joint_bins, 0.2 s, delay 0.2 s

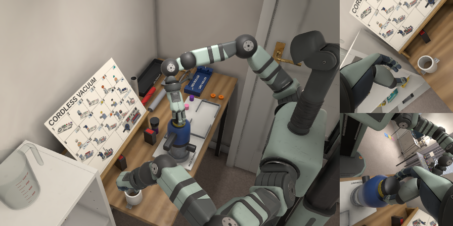R joints 131 8 44 73 -3 -77 -94, 473 11 255, 0 0 -100, -61 80 0, 49, tips 12 6 104, 20 68 105, 6 69 106, -8 34 55. L joints 147 61 44 108 60 -1 -47, 512 341 200, -1 -1 -100, -100 0 1, 26, tips 13 -20 105, 20 -58 106, 6 -58 105, -9 -34 55. Torso joints 613. Base. Camera 174 751 1092, 29 -64 -71, -91 -41 0

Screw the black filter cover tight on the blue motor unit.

139 143 140 159 161 177 162 99 128 132 126 128 126 127 127 126 127 128 128 127 128 128 128 128 128 128 128 82 128 128 128 128 128 128 128 128 128 128 128 128 128 128 128 128
